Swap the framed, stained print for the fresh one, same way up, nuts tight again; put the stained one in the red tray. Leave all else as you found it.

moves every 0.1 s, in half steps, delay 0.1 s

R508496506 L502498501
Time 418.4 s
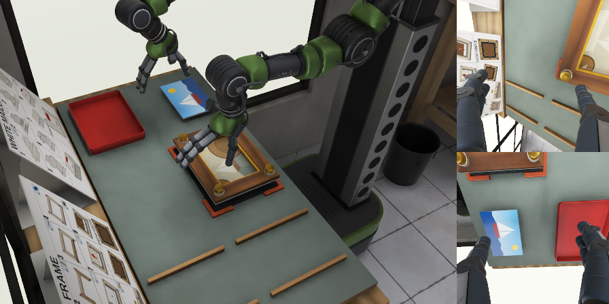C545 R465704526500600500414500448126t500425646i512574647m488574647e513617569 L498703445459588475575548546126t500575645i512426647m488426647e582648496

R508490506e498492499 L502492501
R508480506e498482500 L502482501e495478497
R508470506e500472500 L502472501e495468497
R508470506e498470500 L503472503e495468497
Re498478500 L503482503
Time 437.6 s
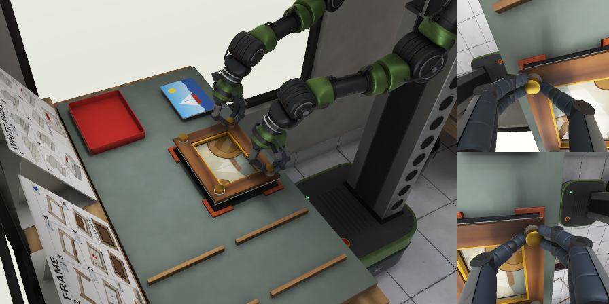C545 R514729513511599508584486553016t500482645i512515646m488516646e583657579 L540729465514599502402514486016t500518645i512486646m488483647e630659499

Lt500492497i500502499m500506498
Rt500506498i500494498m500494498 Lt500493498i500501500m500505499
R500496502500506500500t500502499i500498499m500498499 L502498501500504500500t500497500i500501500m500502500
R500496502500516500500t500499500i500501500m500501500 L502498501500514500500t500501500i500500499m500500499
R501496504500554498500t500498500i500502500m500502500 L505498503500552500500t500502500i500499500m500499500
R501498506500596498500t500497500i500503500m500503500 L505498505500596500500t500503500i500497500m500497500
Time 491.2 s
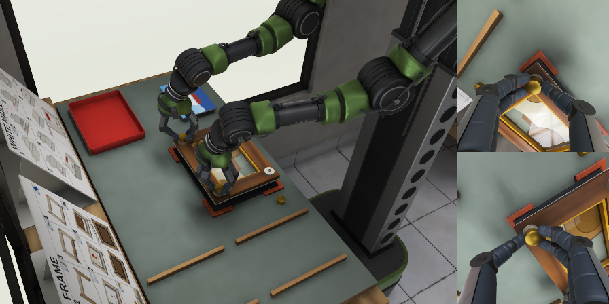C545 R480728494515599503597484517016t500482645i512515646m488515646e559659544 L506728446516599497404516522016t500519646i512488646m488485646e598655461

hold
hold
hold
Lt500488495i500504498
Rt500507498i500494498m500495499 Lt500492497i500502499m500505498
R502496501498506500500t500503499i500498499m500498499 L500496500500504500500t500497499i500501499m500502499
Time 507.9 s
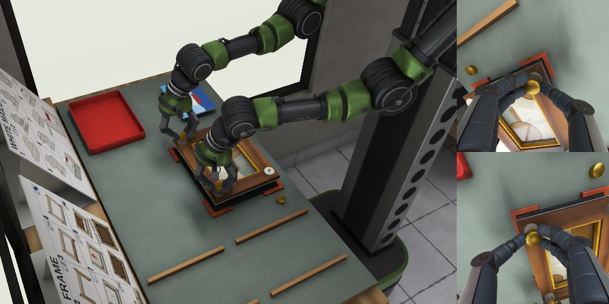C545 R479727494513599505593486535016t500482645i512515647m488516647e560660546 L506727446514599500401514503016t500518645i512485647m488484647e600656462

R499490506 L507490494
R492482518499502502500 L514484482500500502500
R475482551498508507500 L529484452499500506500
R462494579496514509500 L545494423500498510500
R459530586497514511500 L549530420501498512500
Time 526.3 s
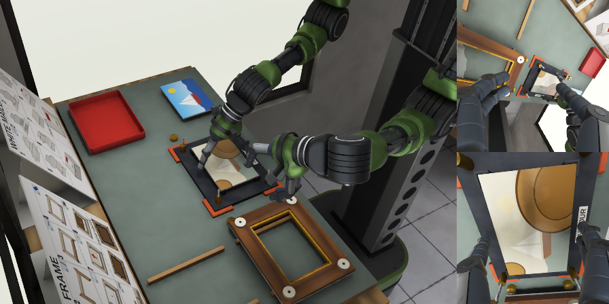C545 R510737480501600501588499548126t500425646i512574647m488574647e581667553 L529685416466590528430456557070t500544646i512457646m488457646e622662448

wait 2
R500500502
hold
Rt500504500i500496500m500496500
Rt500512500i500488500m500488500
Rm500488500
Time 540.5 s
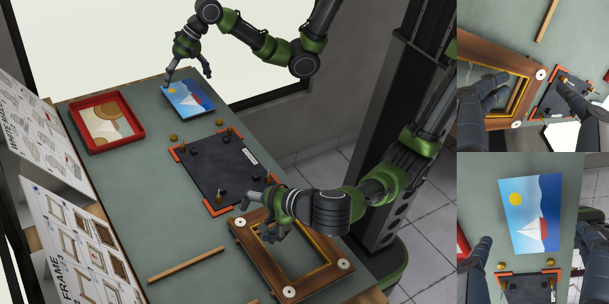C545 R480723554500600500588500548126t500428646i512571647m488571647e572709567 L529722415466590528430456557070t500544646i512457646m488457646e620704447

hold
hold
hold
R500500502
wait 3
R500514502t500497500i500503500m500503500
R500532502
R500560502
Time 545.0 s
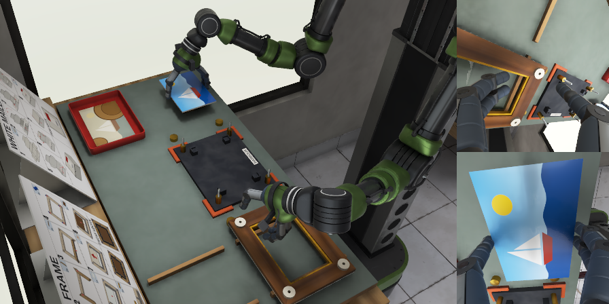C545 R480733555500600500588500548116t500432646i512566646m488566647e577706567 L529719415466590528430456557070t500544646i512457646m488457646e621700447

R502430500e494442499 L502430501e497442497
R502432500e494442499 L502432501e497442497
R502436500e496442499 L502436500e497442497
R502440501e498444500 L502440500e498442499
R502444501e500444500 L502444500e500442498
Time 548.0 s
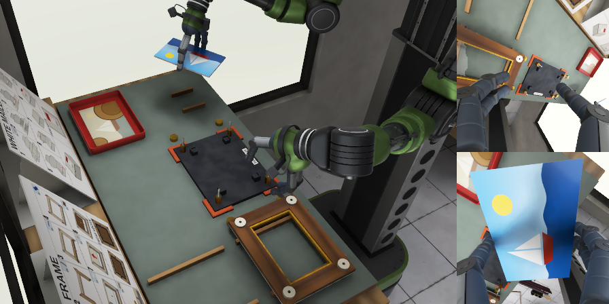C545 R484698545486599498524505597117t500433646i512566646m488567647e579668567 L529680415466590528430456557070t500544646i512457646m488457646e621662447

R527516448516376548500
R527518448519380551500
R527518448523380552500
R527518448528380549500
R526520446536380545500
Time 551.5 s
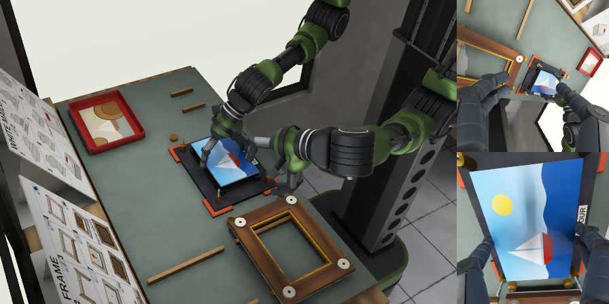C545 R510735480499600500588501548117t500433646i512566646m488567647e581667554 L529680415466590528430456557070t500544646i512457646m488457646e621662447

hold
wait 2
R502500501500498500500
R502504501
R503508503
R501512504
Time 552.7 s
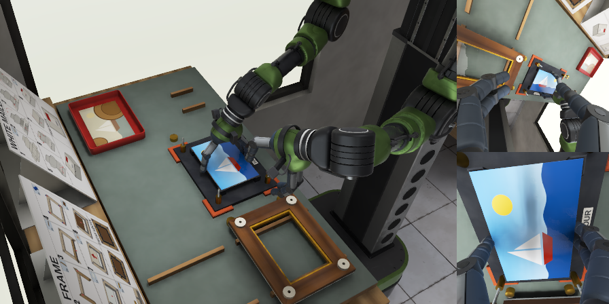C545 R510739480499600500587501549117t500433646i512566646m488567647e581667554 L529680415466590528430456557070t500544646i512457646m488457646e621662447

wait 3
Rt500504501i500496501m500498500
Rt500501500i500500501m500500501
Rt500498500i500502500m500502500
R500498502t500497500i500503500m500503500
R500492502t500496501i500503500m500504500
R500480502t500496500i500506500m500505500
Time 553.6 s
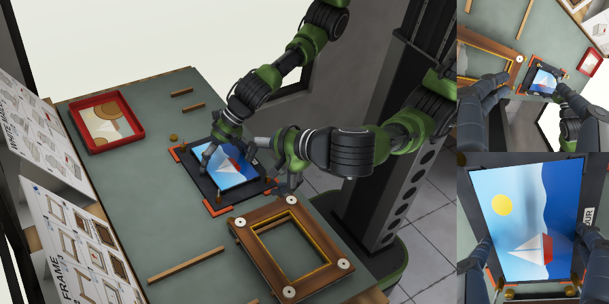C545 R510739480499600500587501549122t500430646i512569646m488569647e581667554 L529680415466590528430456557070t500544646i512457646m488457646e621662447

R502456501t500497500m500504500
R502432501t500498499
R502422501
R500426502
R500448502t500499500
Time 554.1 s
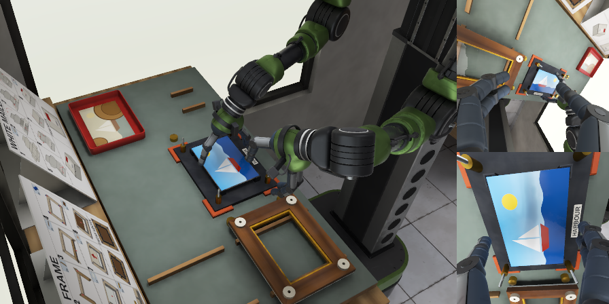C545 R510728480499600499587501548126t500426646i512574646m488574647e582667555 L529680415466590528430456557070t500544646i512457646m488457646e621662447

hold
hold
hold
hold
R505498497499518502500t500504500i500495500m500496500 L506504499
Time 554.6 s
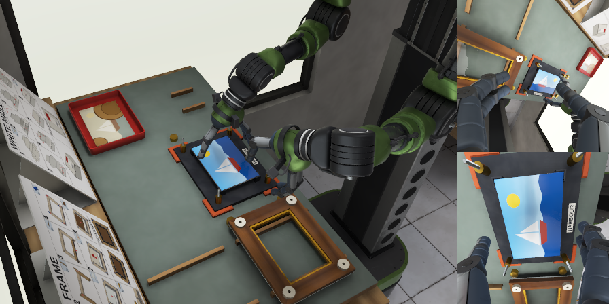C545 R510724480499600500587501549126t500425646i512574646m488574647e582667555 L529680415466590528430456557070t500544646i512457646m488457646e621662447

R510496489497540505500t500512500i500488500m500488500 L511512495500502500500
R518494479492574508500i500488500m500488500 L519524487500506500500
R523492470488602511500t500511500i500489500m500489500 L526532481500508498500
R527492460479622515500t500510500i500489500m500489500 L531538476498510499500
R527492458472632519500t500511500i500489500m500489500 L535542473498510499500
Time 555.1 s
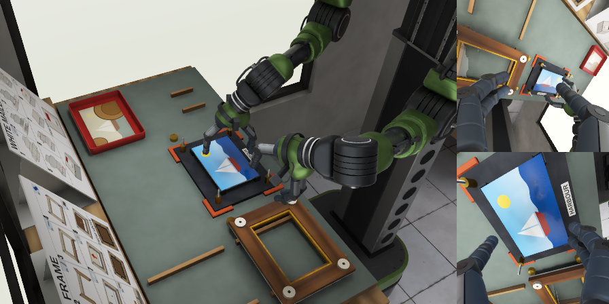C545 R513724476495600497599505510105t500438646i512560647m488560647e582667553 L532684413467590529432457559070t500544646i512457646m488457646e621662446

R527494458462634520500t500510500i500489500m500489500 L535544473498510499500
R525498461453634518500t500510500i500489500m500489500 L535544475500510498500
R525498461447632511500t500509500i500495500m500496500 L535544475500510498500
R526494463445630501500t500503500i500495500m500496500 L535544475498512499500
R526484463442628489500t500503500i500497500m500497500 L535544475498512499500
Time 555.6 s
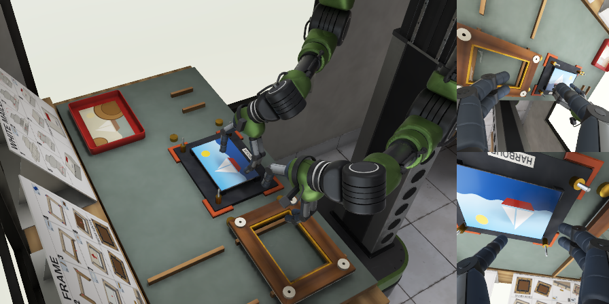C545 R518723467475595481567503426076t500453646i512546647m488546647e581665544 L539693407470591530436458564070t500544646i512457646m488457646e623661444

R525474461441626477500i500498500m500498500 L535544475498512499500
R524468463440622463500t500506500i500496500m500495500 L535544475498510499500
R524468461441620453500t500500499i500499500m500499500 L535544475498510499500
R524476461447616441500t500503500i500496500m500496500 L533544475498510499500
R524486461454614431500t500499500i500501500m500501500 L533544475498512499500
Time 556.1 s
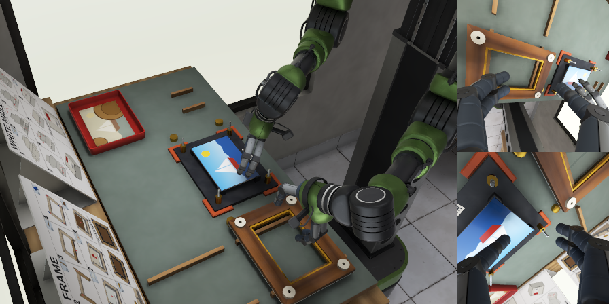C545 R523719459471590467486462409069t500456646i512542647m488543647e578663538 L545702401473591531441459569070t500544646i512457646m488457646e623661441

R521502460464610420500i500501500 L533544475498512499500
R521516460475608414500m500501500 L535544475498512499500
R521522458486608409500 L535544473498510499500
R519522460498610408500 L535544475498510499500
R519508460513610410500 L535544475498510499500
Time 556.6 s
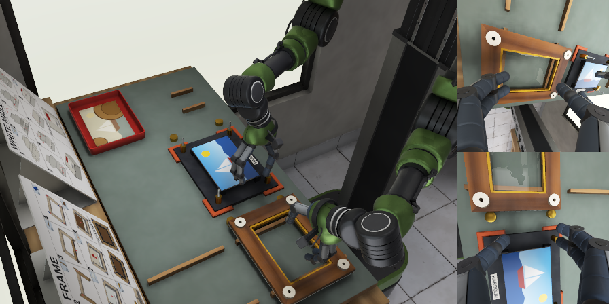C545 R529721449497593463408483464070t500456646i512543647m488543647e566657532 L553712395477592532447460575070t500544646i512457646m488457646e623659436

R518494463525610416500 L535544475498512499500
R520482462532614422500 L535542475500512498500
R522480464534618430500 L535544475500510498500
R526490463527622442500 L535542475498510499500
R526502465520624456500 L534540477498510499500
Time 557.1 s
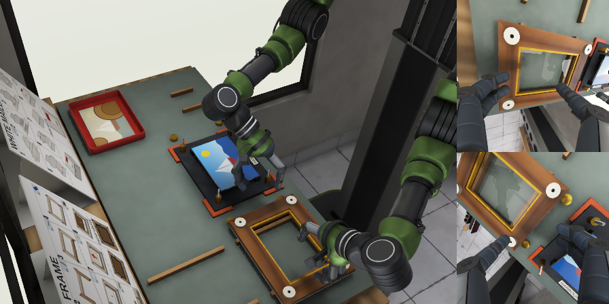C545 R532720442520594473411529534070t500456646i512543647m488543647e560653528 L559721390480592533451461578070t500544646i512457646m488457646e622656431

R526514471511608469500 L529532483498510499500
R521520478505586480500 L522524488
R514516488502554489500 L515514492
hold
R502504500
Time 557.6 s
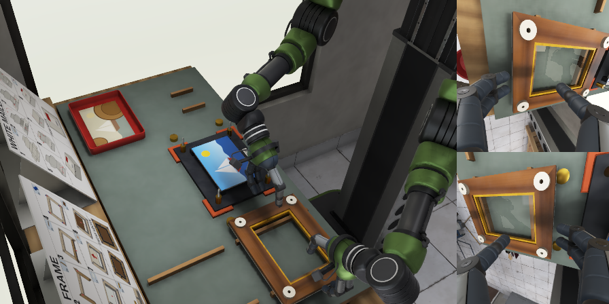C545 R537723436519593468454538581070t500456646i512543647m488543647e569660536 L564727387482592534455462581070t500544646i512457646m488457646e621653425

hold
hold
L501498504
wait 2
R501498504 L499498504
R499498504 L499498506
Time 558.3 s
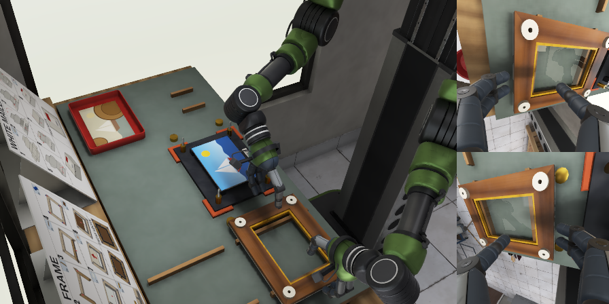C545 R536723436519593467456538581070t500456646i512543647m488543647e569660537 L564727387482593533455462581070t500544646i512457646m488457646e621653425

hold
hold
R501498504
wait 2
R503516503 L501510504
R502536501 L499524504
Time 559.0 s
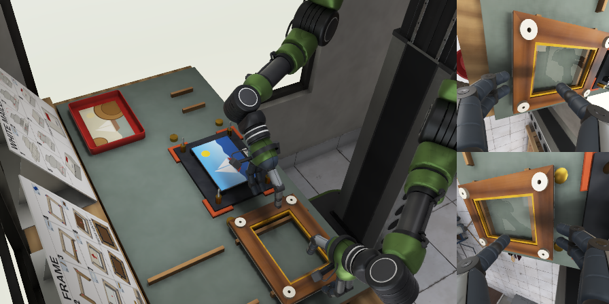C545 R536723436519593467456538581070t500456646i512543647m488543647e569660537 L563727387482593533455462581070t500544646i512457646m488457646e621653426

R504560499 L499542506498500500500
R503574495 L498552507
R505572495500500502500 L498554511
R506560492 L497546513
R508540492 L496532515
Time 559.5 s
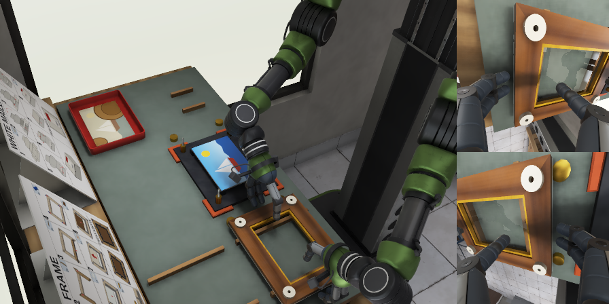C545 R537735435519593468455537581070t500456646i512543647m488543647e567658533 L563736388482593533455462581070t500544646i512457646m488457646e619650422

R510522489 L494520518
R510510489 L494508518
R510502489 L495502520
R510496489 L494496518
R508492492 L494492518
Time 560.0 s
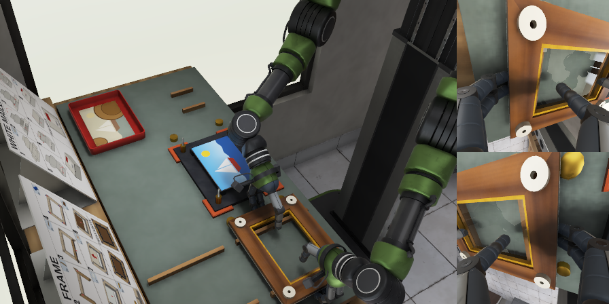C545 R538740433518593468455537581070t500456646i512543647m488543647e565656529 L562740390482593533455463581070t500544646i512457646m488457646e617649421

R506486492 L495486514
R505478495i500498500 L497478511
R503466497i500496500 L500466508
R504456499i500494500m500494500 L500456508i500505501m500505501
R504454501498500500500 L502456508i500506501m500506501
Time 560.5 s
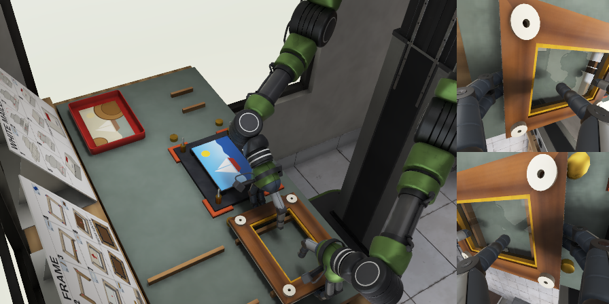C545 R539737431518593468455537582074t500456646i512547647m488547647e566656529 L561737391482593532455463581075t500544646i512453646m488453646e619652425

R504458501i500493499m500493499 L502458508i500508501m500508501
R502470501i500492499m500492499 Li500509500m500509500
R502480500i500491500m500491499 L499482506i500509500m500510500
Li500508500m500508499
Rm500493500 Lm500507499
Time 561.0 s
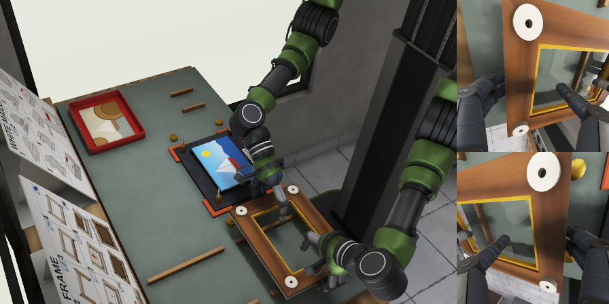C545 R539731431518593467455537581070t500456646i512543646m488544646e568658532 L561731392482593532455463581071t500544646i512456647m488456647e621655429

L501496504500502500500i500506499
L501496504m500506499
hold
Ri500497500m500497500 Li500504500m500504500
Rm500497501 Li500503500
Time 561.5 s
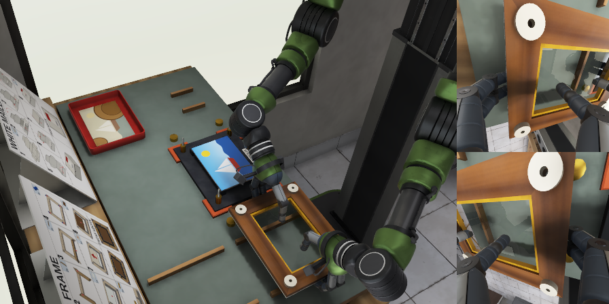C545 R539731431518593467455537581068t500456646i512541646m488541646e568658532 L561731392482593533456463581068t500544646i512459646m488459646e621655429

Ri500498500 Li500502500m500503500
Rm500498501 Lm500503500
Ri500499500 Li500502500m500503500
hold
R499492504 L498494507i500501500m500503500
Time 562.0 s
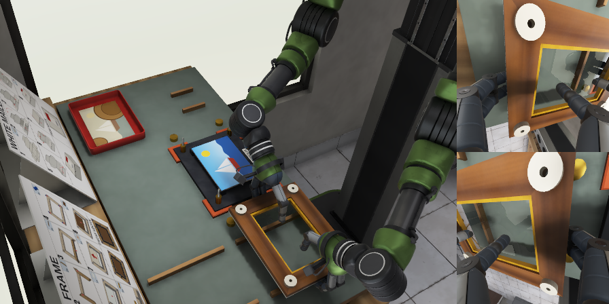C545 R539731431518593467455537581069t500456646i512542646m488542647e568658532 L561731392482593533456463581069t500544646i512459647m488458646e621655429

R494488510i500499500 L493490512m500502500
R486480518 L485482522
R477470530m500498500 L475472533i500501500
R466464545i500500501 L466464547500498502500
R457462560 L457464562
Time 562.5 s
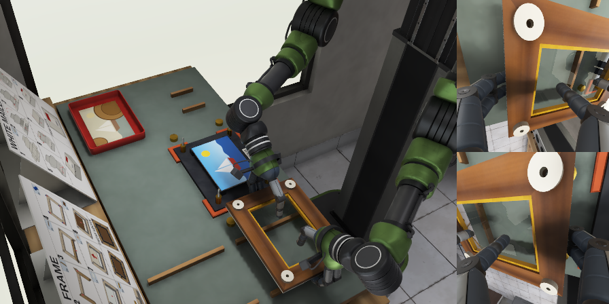C545 R536727435518593467455537581069t500456646i512542647m488543647e568659535 L557728396482593533456463581070t500544646i512457647m488457647e621657433

R452468573 L453470577
R449478587i500499500 L448478589
R446486598 L446486600
R445492604i500498499 L445492604
R444494608m500497499 L444496608
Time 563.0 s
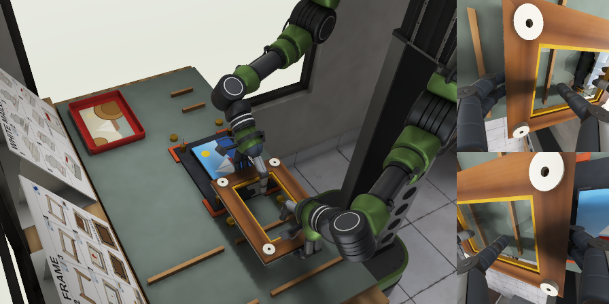C545 R527724449518593467455538581070t500456646i512544647m488543647e569662542 L548724410481593533455462581071t500544646i512457647m488457647e622660441

R444496608 L444496608
R443498611 L445496610
R442498609502500501500m500497500 L444496608
R442498609 L445498610
R444496608 L442498609
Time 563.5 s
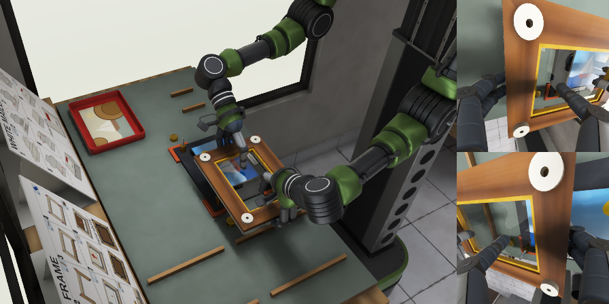C545 R515724470518593467455538581070t500456646i512543646m488543646e568664550 L537724431482593533455462581071t500544646i512457647m488457647e622663451

R446496608 L444498606
R447498603 L448498601m500504500
R453500594 L455500593
R460502580m500497501 L460502580
R469504565 L468504563
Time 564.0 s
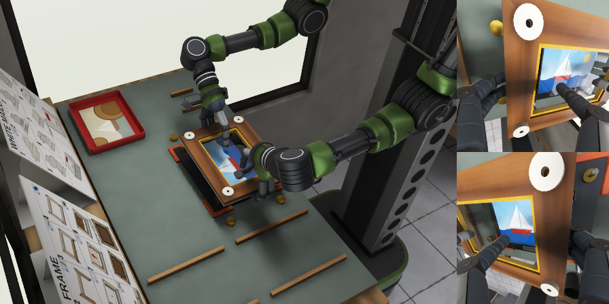C545 R504724490518593467455537581070t500456646i512543646m488543646e566664556 L526724451482593533455462581071t500544646i512457647m488457647e620664457

R477508549 L476508547
R485510532 L485510532
R492510518m500496500 L494510518
R496508509i500498501 L498508509i500503500
hold
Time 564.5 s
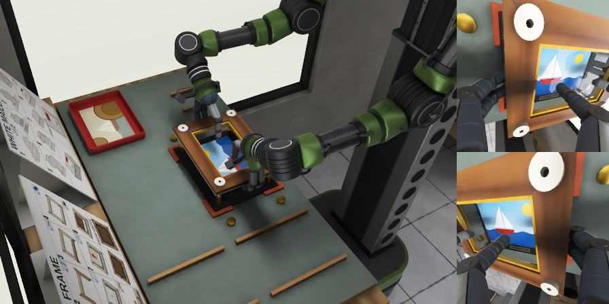C545 R500726498518593467455537581070t500456646i512543646m488543647e563663558 L521726459481593533455462581071t500544646i512457647m488457647e618664459

hold
Lm500504500
Ri500498500 L502496501500500500500
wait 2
Ri500498499
L502498500
